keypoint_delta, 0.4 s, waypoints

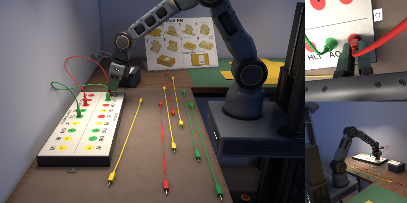R -157 369 1008, -29 96 0, 0 0 100, 11. Base. Camera 442, 0 40 92, 100 0 0

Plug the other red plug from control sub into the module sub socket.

R500505500498500510498500490 B500500500
